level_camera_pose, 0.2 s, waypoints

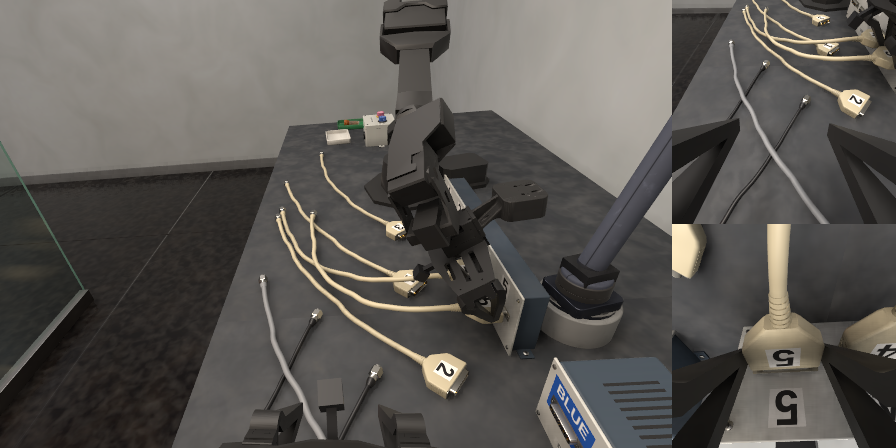R 173 354 364, 50 87 0, -1 0 100, 52. L -20 301 179, 0 59 80, 100 6 -4, 66. Camera 414, -4 52 85, 100 8 0
R543589341550587500499500600052 L495575295500559580600506496066

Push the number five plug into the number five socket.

R545588341551586501498500600066 L495575295500560580600506496066
